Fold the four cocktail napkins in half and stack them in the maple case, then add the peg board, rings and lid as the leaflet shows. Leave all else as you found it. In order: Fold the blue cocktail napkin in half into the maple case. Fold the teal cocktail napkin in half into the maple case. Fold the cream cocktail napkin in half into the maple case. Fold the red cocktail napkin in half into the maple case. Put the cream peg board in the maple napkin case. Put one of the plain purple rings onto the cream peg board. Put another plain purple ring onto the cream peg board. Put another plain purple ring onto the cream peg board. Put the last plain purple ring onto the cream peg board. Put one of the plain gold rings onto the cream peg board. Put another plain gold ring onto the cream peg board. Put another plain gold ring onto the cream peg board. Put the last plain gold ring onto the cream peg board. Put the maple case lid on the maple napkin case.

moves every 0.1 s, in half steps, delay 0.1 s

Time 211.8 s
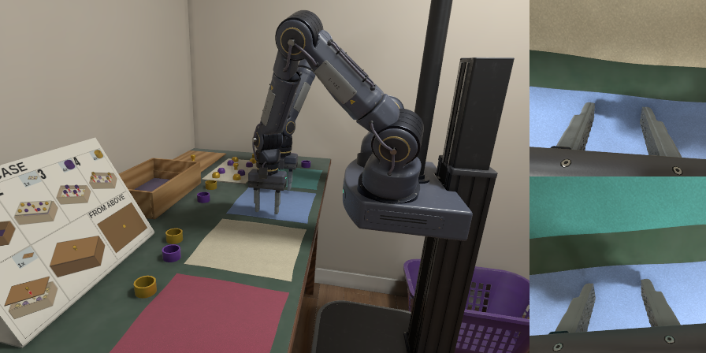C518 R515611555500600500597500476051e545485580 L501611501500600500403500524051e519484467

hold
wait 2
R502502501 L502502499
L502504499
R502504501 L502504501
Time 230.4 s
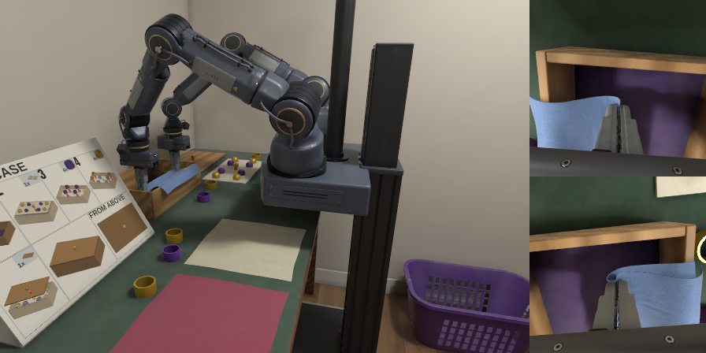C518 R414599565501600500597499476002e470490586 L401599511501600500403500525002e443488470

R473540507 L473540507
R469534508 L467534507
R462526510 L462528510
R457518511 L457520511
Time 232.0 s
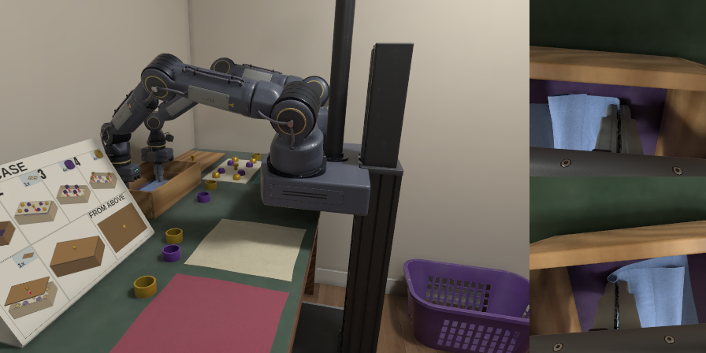C518 R397611569500600499597500476002e462510583 L384611516500600500403500524002e437509477

hold
R498500501500500500513
R497498503499500502500
R497498503
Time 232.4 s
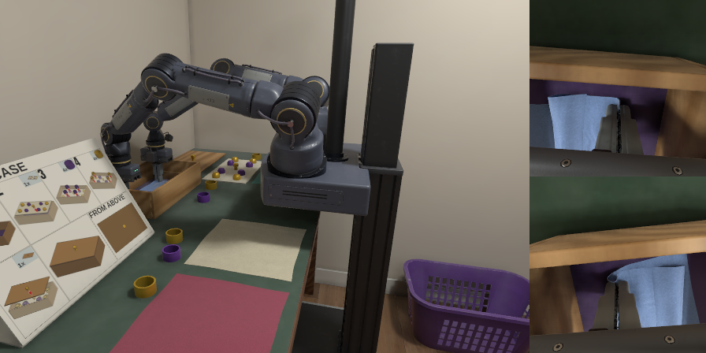C518 R396611569500600500597500476003e462510582 L384611516500600500403500524002e437509477

hold
hold
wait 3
R497496497500498500512
R491496495
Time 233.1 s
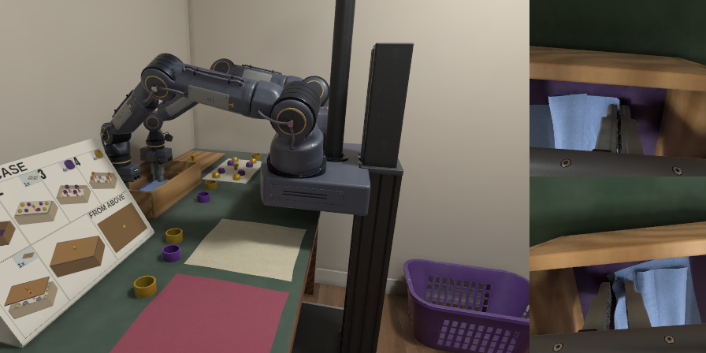C518 R396611569499600500597501476015e462511582 L384611516500600500403500524002e437509477

R493496490501500498500
R496498484
R497498481
R497500482
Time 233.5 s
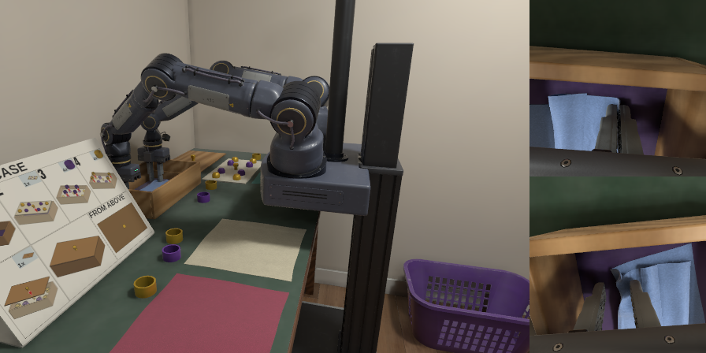C518 R394610568500600500597500476027e461512580 L384611516500600500403500524002e437509477

R499502487
R502502494500500500494
R504500499
R506498500499500502488
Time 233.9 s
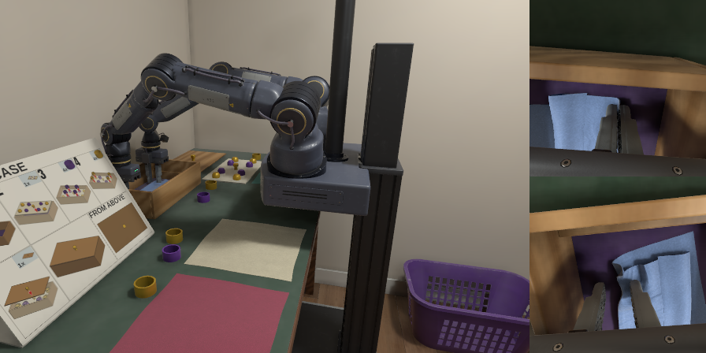C518 R393611565500600500597500476027e461513578 L384611516500600500403500524002e437509477

R508498500
R511498499500500500483
R509498498
R509498498500500500496
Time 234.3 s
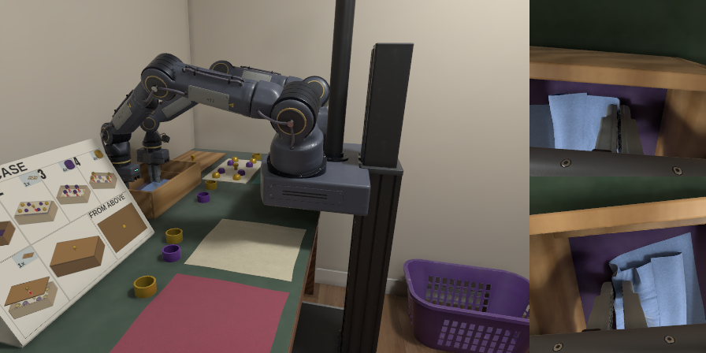C518 R395611565500600500597500476010e461512579 L384611516500600500403500524002e437509477

R509498498
R509498498
R507500498500500500495
hold
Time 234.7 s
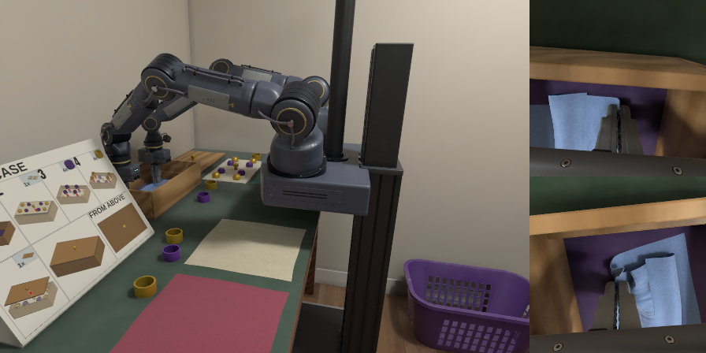C518 R396611565500600500597500476003e461511579 L384611516500600500403500524002e437509477

hold
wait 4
R507490498 L505490497
R511482497 L509480496
R518468497 L516466496
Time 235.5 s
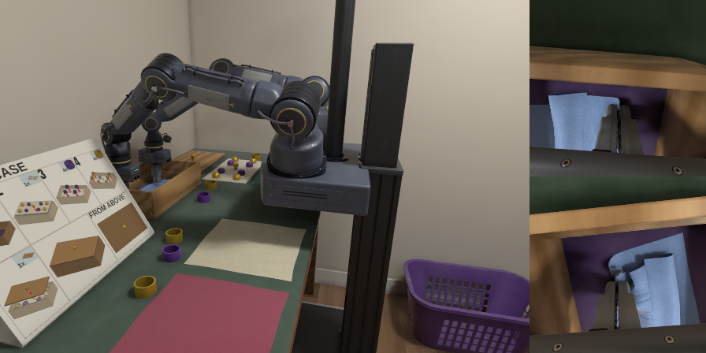C518 R396611564500600500597500476002e462510580 L384611516500600500403500524002e437508476

R522460496 L522460496
R526454495 L526456495
R528454495 L529454493
R529456493 L529456493500498500500
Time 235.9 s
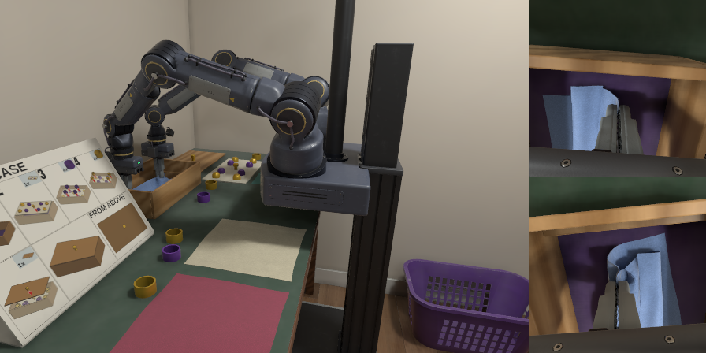C518 R400603563500600500597500476002e464501581 L388603515500600500403500525002e439500474

R531458492 L529458492
R531460492 L531460492
R531458492 L531458492
R533460493 L533458493
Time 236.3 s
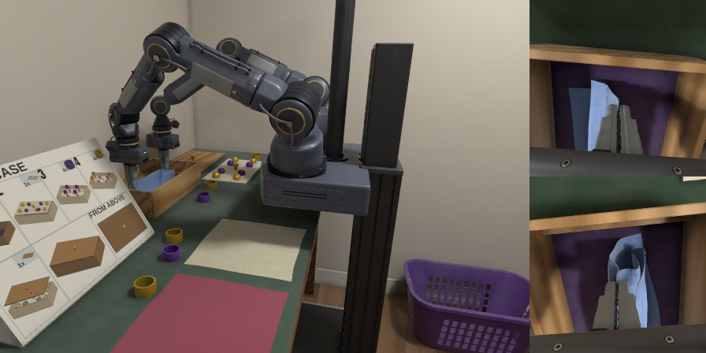C518 R406595562500600500597500476002e468492583 L394595513500600500403500524002e442490471

R534462491 L533462493
R536464491 L536464491
R538466492 L538468492
R540470490 L540470490
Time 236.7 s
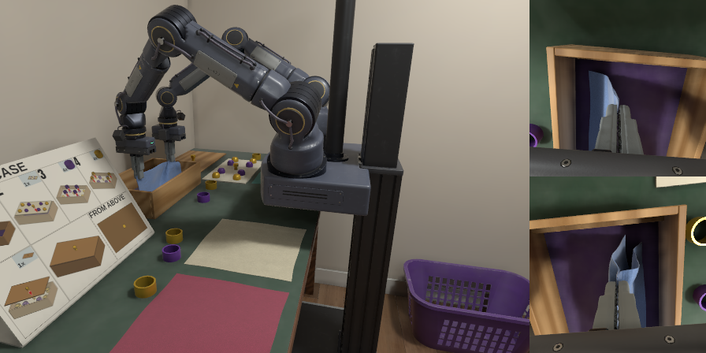C518 R413587560500600500597500476002e473483583 L400587512500600500403500524002e446481468

R543474489 L543474489
R540478490 L541478488
R535482493 L536482491
R526486495 L526486495
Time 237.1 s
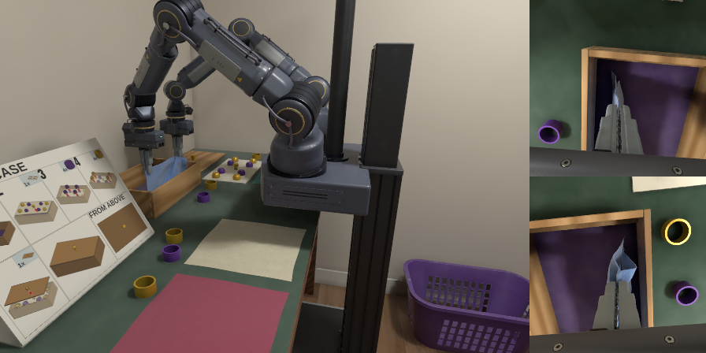C518 R421582559500600500597500476002e478476584 L408582510500600500403500524002e451474465

R520490495 L519490497
L511494497
hold
hold
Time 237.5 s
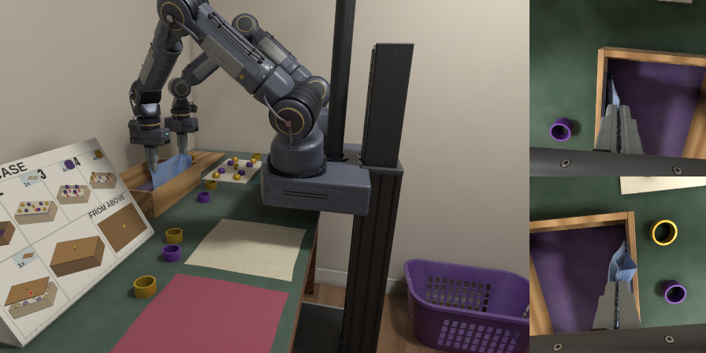C518 R425580558500600500597500476002e481473584 L412580509500600500403500524002e453471464

hold
hold
hold
hold
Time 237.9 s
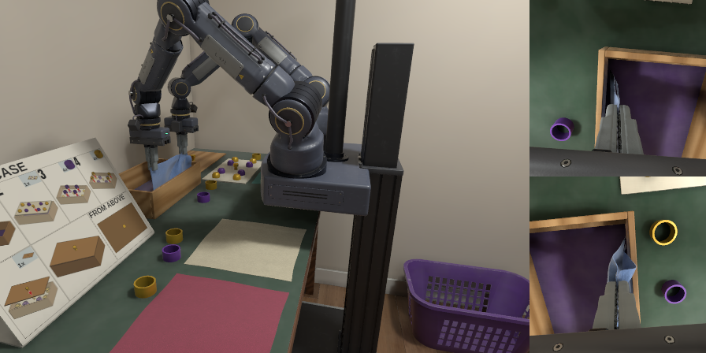C518 R424580558500600500597500476002e481473584 L412580509500600500403500524002e453471464

hold
hold
hold
hold
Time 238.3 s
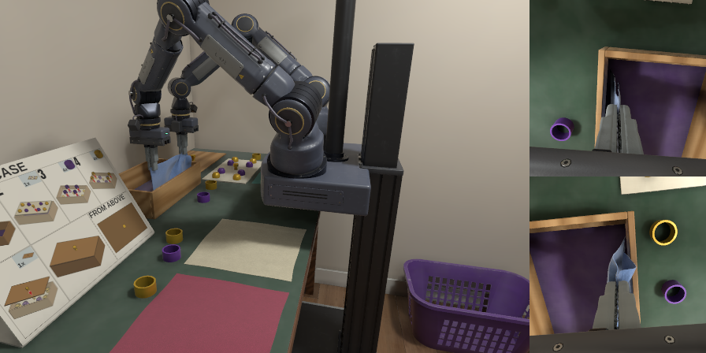C518 R424580558500600500597500476002e481473584 L412580509500600500403500524002e453471464

hold
hold
R502504499 L501506498
R501512498 L499514498
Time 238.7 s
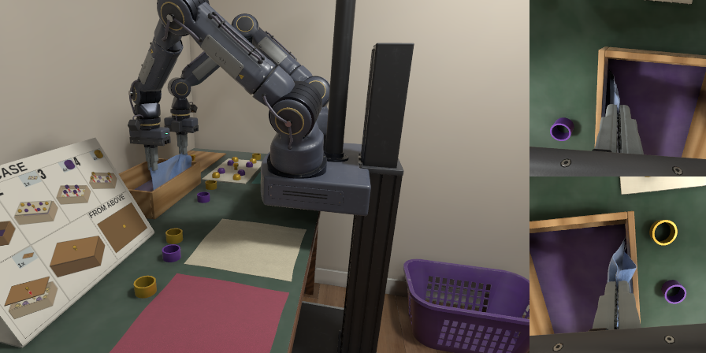C518 R424580558500600500597500476002e481473584 L412580509500600500403500524002e453471464

R492520498 L492522498498502501500
R485524502 L485524500
R478526504 L480526505
R476524506 L476524506
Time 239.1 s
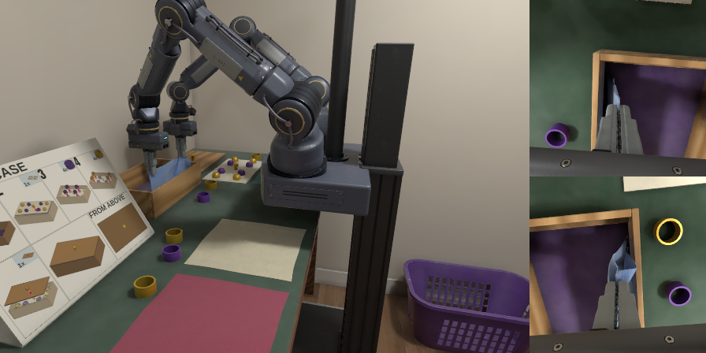C518 R423584558500600500597500476002e478476584 L410584508500600499403500525002e451474465

R473522507 L473522507
R473520507 L473520507
R473522507 L473520507
R473522507 L473522507
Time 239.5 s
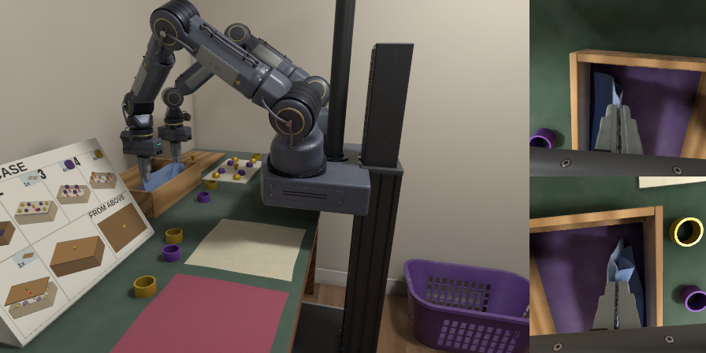C518 R417589559500600500597500476002e474482583 L405589510500600499403500525002e447480468

R473524507 L473524507
R474524505 L473524507
R476524506 L476524506
R475524508 L478526506
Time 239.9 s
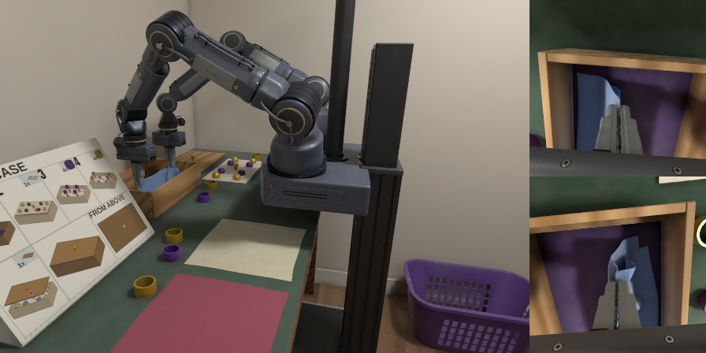C518 R411594560500600500597500476002e470488583 L399594511500600499403500525002e444486470

R475526508 L478526506
R478528506 L476526506
R478526504 L478526506
R478526504 L478528506
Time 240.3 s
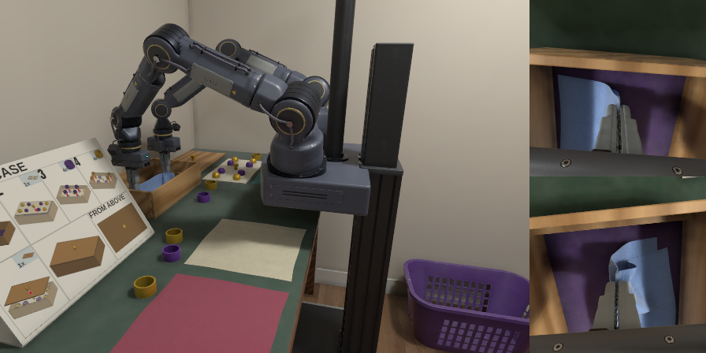C518 R406600562500600500597500476002e467495582 L394599513500600499403500525002e441493472

R478528504 L478528504
R478528506 L478528504
R478528506 L480526505
R478526506 L479526507
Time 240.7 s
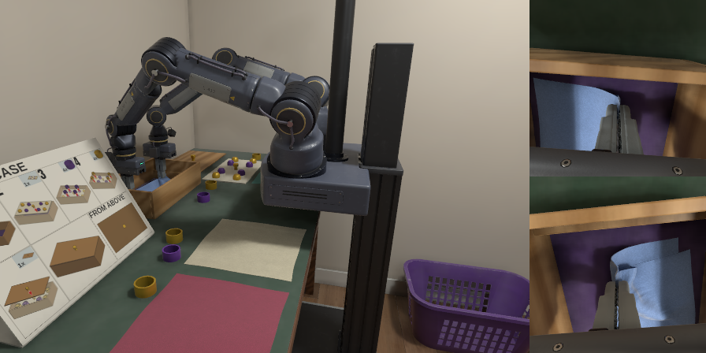C518 R401606563500600500597500476002e464502581 L389606514500600499403500525002e438500474

R479522507 L478522506
R480514505 L478516506
R484508504 L484508504
R491506504 L491504502
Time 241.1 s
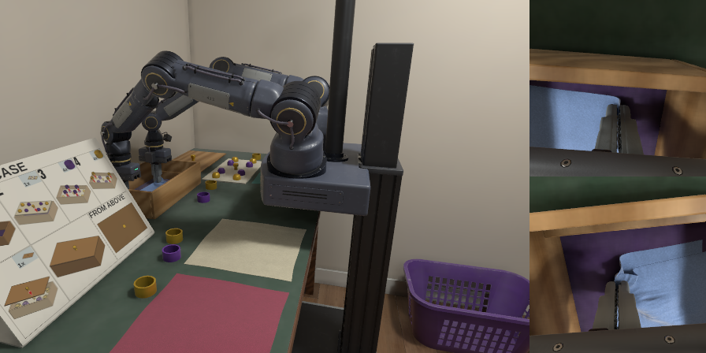C518 R396610564500600500597500476002e461510579 L384610515500600499403500525002e437508477

L496500501
R499500502
hold
hold
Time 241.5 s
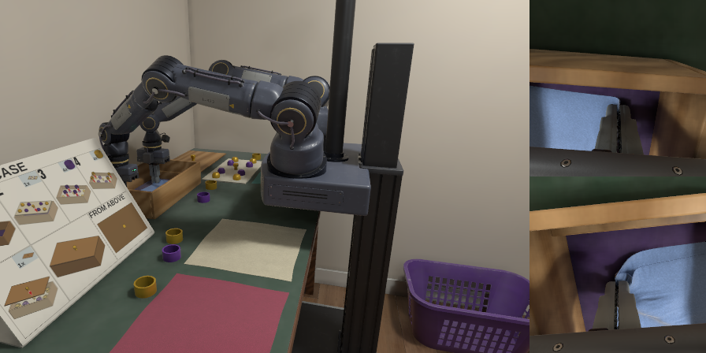C518 R395611564500600500597500476002e461512579 L382611515500600499403500525002e437510477

hold
R498502501502500501510 L498498501502500501510
R493502502501500502520 L493498502502498499520
R489500503 L491498502
R488500505 L491496502
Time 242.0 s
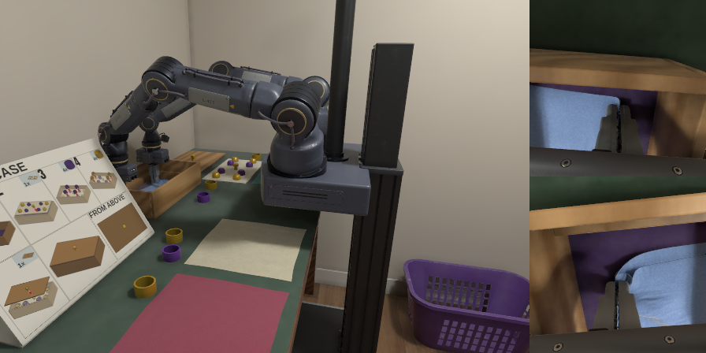C518 R394611565500600500597500476002e461513578 L381611516500600500403500524002e436511477

R493498502 L495494503
R498492501 L498492501
R498484499 L500486500
R498478501 L498478499
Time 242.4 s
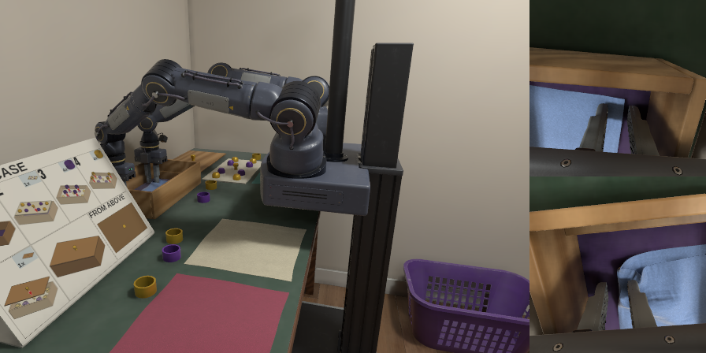C518 R392611565500600500597500476022e460514578 L380610516500600500403500524022e436512478

R500462500 L499462502
R502448501 L502448501500500500503
R507436498500500500503 L506434500
R511434497501500498505 L511434497500500500505
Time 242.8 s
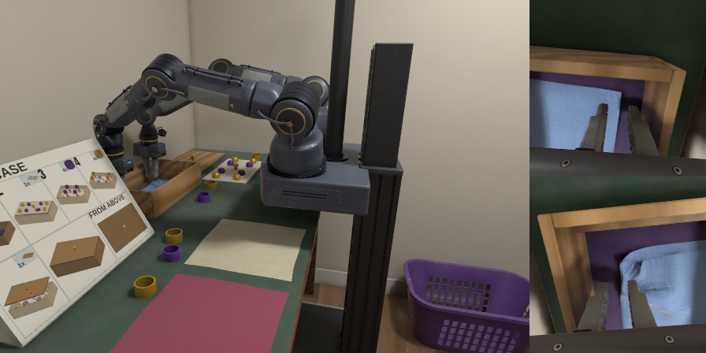C518 R391604565499600500597501476022e461509578 L379603516500600500403500524022e437508477

R514444496 L513444497
R516458496500500500510 L514458496500500500505
R522458496e515466514 L520458495
R529446493500500500505 L529448493500500500505
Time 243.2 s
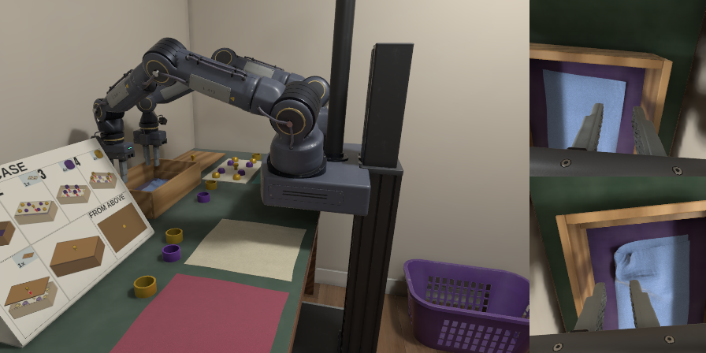C518 R394593565500600501597500476032e464501579 L381592516500600500403500524032e439499475

R538446492 L538444490
R544452490500500500505 L545450488500500500504
R551462487 L551462487
R556468485500500500503 L556470486500500500504
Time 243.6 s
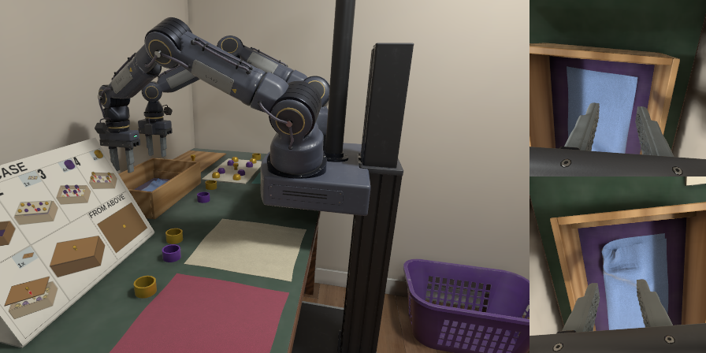C518 R400583563500600501597501476042e469490582 L388582514500600501403500524041e443487471

R556476486 L556476486
R549480489 L549478487
R538484492 L538484492
R527488493 L524490494
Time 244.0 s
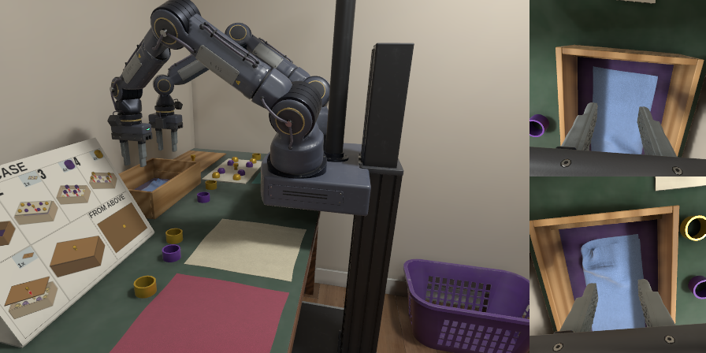C518 R411578561499600501597501476045e475480584 L399577511500600501403500524045e449477466

L513496497
hold
L502498499
hold
